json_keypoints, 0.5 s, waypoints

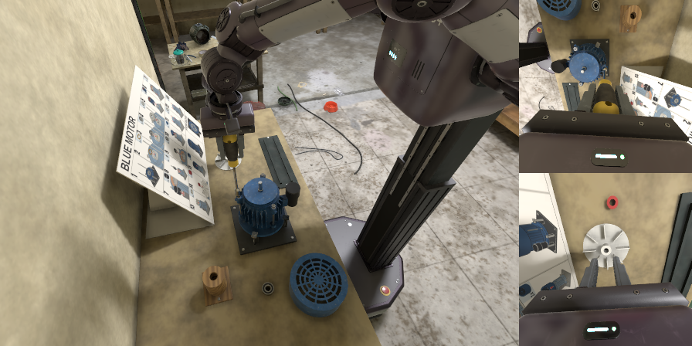R 537 -334 84, 0 0 -100, -100 0 0, 26. L 538 1 366, 2 1 -100, 100 -9 2, 33. Base. Camera 570 475 821, -13 -65 -75, -97 23 -3
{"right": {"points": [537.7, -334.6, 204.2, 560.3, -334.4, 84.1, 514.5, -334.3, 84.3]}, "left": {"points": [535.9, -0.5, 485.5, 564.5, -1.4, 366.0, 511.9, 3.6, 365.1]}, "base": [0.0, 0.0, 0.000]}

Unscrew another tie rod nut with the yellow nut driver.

{"right": {"points": [537.5, -334.6, 204.5, 560.1, -334.6, 84.4, 514.3, -334.5, 84.5]}, "left": {"points": [538.8, -1.4, 482.1, 545.2, -10.6, 362.2, 535.5, 6.8, 362.0]}, "base": [0.0, -0.1, 0.000]}
